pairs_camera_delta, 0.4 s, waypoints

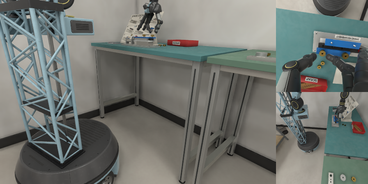R 106 -443 1147, -1 94 35, -70 -25 67, 28, tips 0 -29 175, 30 119 162, 0 22 177, -30 120 162. Base. Camera 951, 1 -94 -35

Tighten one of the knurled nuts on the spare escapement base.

position x=+0 y=+4 z=+2 rotation rx=+0.0 ry=+0.2 rz=+0.0 grip=+5 thumb thumb_x=+0 thumb_y=-1 thumb_z=+0 index index_x=+0 index_y=+6 index_z=-5 middle middle_x=+0 middle_y=+4 middle_z=+1 ring ring_x=+0 ring_y=+5 ring_z=-5 | base forward=+0 left=+0 turn_left=+0.0
